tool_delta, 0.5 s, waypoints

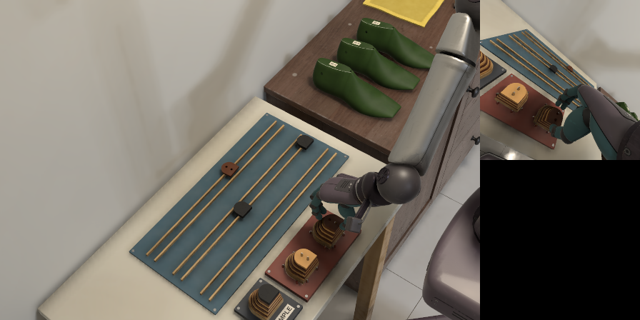R 125 1135 732, -1 100 1, -79 -2 61, 39, tips 15 20 124, 24 75 125, 7 75 125, -11 43 56, -22 42 51. Base. Camera 1211, -5 78 62, 100 6 0

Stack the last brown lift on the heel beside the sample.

R498544473500500524502t500498500i500501500m500501500r500497510l501498508
